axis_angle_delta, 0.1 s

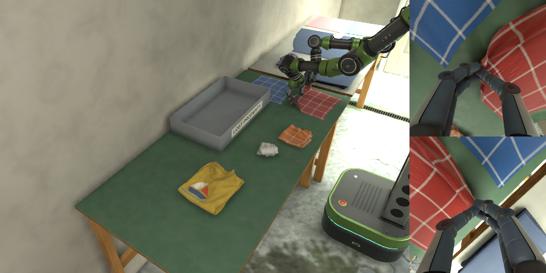R 560 -99 51, 16 0 -99, 75 -64 12, 0, tips 0 -5 145, 12 0 146, -12 3 147. L 571 88 25, 5 0 -100, -75 -67 -4, 0, tips 0 8 146, 12 -5 147, -12 -4 147. Base. Camera 31 1599 1004, 48 -61 -62, -80 -59 -4

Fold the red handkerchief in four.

right position: -0.1 0.0 0.0; thumb: 0.0 1.2 -0.6; index: 0.0 -1.0 -0.5; middle: 0.0 -1.2 -0.5
left position: -0.7 0.2 2.0; rotation: 0.04 -0.95 -0.32 4.7; thumb: 0.0 -1.5 -0.7; index: 0.0 1.2 -0.5; middle: 0.0 1.1 -0.5
base: 0.0 0.0 0.0
